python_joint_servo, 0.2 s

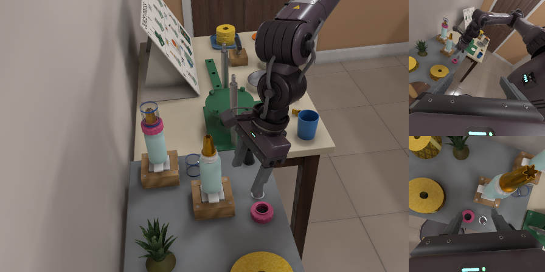R joints 85 73 -103 118 -62 -20 -67, 449 -299 913, 29 1 -96, 28 -96 7, 66. L joints 34 62 -11 142 -66 29 -75, 310 47 1181, -5 -87 -50, -90 -18 40, 110. Torso joints 774. Camera 592 245 1497, -9 -76 -65, -98 16 -6
right.servo_j([1.484, 1.273, -1.790, 2.053, -1.078, -0.353, -1.164])
right.gripper.move(0.066)
left.servo_j([0.589, 1.079, -0.192, 2.485, -1.151, 0.509, -1.315])
left.gripper.move(0.110)
torso.move(0.774)

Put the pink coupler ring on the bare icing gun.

right.servo_j([1.452, 1.181, -1.809, 1.970, -1.122, -0.288, -1.230])
left.servo_j([0.589, 1.079, -0.191, 2.485, -1.150, 0.509, -1.315])
